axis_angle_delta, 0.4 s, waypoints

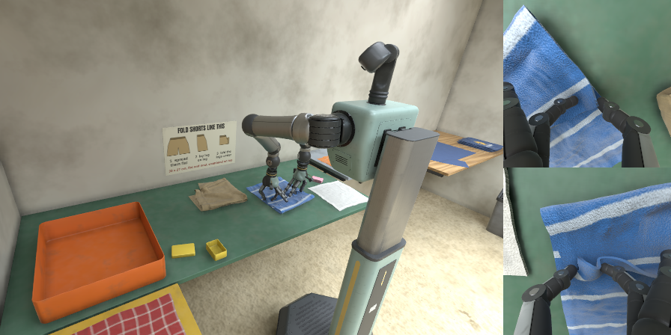R 499 -120 28, 1 0 -100, -12 99 0, 35, tips 0 -25 145, 23 102 129, 0 28 147, -23 102 130. L 504 102 31, 0 1 -100, 61 79 1, 27, tips 0 23 145, 23 -103 129, 0 -21 147, -23 -100 131. Base. Camera -549 945 830, 75 -51 -42, -53 -84 7

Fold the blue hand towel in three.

right position: 0.5 -0.8 -0.1; gripper: 6.1; thumb: 0.0 -0.8 0.0; index: 0.0 0.0 0.0; middle: 0.0 1.5 -0.1; ring: 0.0 0.1 -0.1
left position: 0.5 0.2 -0.2; rotation: 0.00 0.09 1.00 1.5; gripper: 4.4; thumb: 0.0 0.9 0.0; index: 0.0 0.0 0.0; middle: 0.0 -0.9 0.0; ring: 0.0 -0.3 -0.3
base: 0.0 0.0 0.0
